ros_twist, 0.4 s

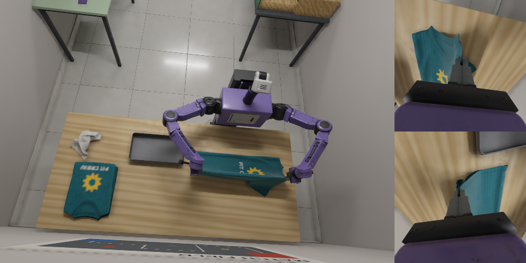R 500 -318 964, 1 0 -100, -100 1 -1, 4. L 507 308 965, 1 0 -100, 100 -1 1, 4. Base. Camera 841 -426 2479, -38 7 -92, -5 99 10

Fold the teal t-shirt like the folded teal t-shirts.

right_twist: {linear: {x: -0.105, y: 0.001, z: 0.081}, angular: {x: 0.00, y: 0.00, z: 0.00}}
right_gripper: {position: 0.000}
left_twist: {linear: {x: -0.106, y: 0.001, z: 0.083}, angular: {x: 0.00, y: 0.00, z: 0.00}}
left_gripper: {position: 0.000}
cmd_vel: {linear: {x: 0.000, y: 0.000}, angular: {z: 0.000}}
